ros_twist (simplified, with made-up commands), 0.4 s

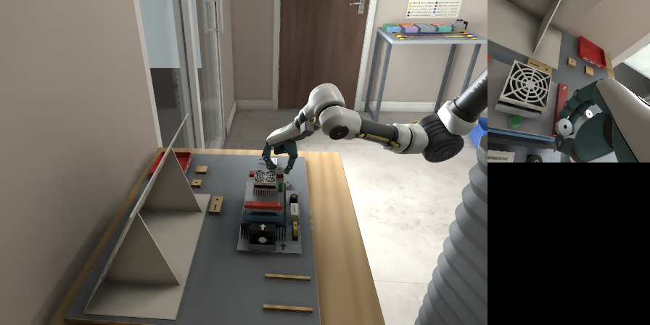R 466 -383 954, 1 1 -100, 83 -56 0, 21, tips 15 28 124, 24 64 125, 6 65 125, -10 41 57, -22 41 53. Base. Camera 703 396 1466, -15 -84 -52, -98 19 -2

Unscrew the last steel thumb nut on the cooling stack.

twist: {linear: {x: 0.002, y: -0.001, z: 0.000}, angular: {x: 0.01, y: 0.01, z: -1.92}}
gripper: {position: 0.021}
thumb: {thumb_x: 0.000, thumb_y: 0.000, thumb_z: 0.000}
index: {index_x: 0.000, index_y: 0.000, index_z: 0.000}
middle: {middle_x: 0.000, middle_y: 0.000, middle_z: 0.000}
ring: {ring_x: 0.000, ring_y: 0.000, ring_z: 0.003}
little: {little_x: 0.000, little_y: 0.000, little_z: 0.000}
cmd_vel: {linear: {x: 0.000, y: 0.000}, angular: {z: 0.000}}
